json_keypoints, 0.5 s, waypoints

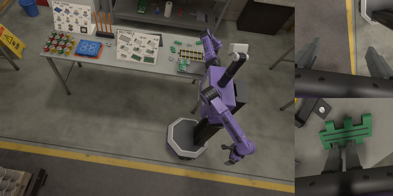R -63 -680 17, 0 0 -100, -64 -77 0, 13. L -7 473 355, 0 0 -100, -29 -96 0, 94. Base. Camera 552 822 1525, 1 -51 -86, -99 -13 7
{"right": {"points": [-63.5, -679.8, 136.7, -52.8, -667.5, 16.7, -73.8, -692.9, 16.8]}, "left": {"points": [-7.1, 472.7, 475.3, -24.0, 418.3, 355.3, 9.6, 527.3, 355.4]}, "base": [0.0, 0.0, 0.000]}

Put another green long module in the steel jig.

{"right": {"points": [-63.7, -679.9, 171.1, -57.1, -672.6, 51.1, -69.9, -688.1, 51.2]}, "left": {"points": [-7.2, 472.6, 475.4, -24.0, 418.2, 355.4, 9.5, 527.1, 355.4]}, "base": [-0.1, 0.0, 0.000]}
